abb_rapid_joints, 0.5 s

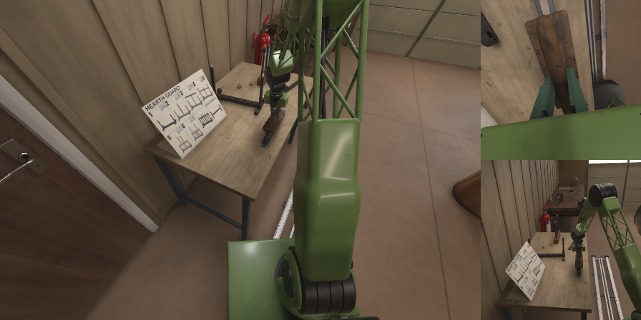R joints 1 38 111 -16 27 43, 814 -48 855, 8 -13 -99, -51 -86 7, 21. Torso joints 573. Base. Camera 15 190 1487, 62 -4 -78, -6 -100 0
MoveAbsJ [1.3,38.1,111.4,-16.1,26.8,43.3], vmax, fine, tool0;
g_MoveTo 21.2;
Set_torso [572.6];
Set_base [0.0,0.0,0.0];

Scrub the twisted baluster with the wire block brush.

MoveAbsJ [0.9,37.8,113.1,-16.5,25.7,44.2], vmax, fine, tool0;
g_MoveTo 0.5;
Set_base [0.3,-0.1,0.0];
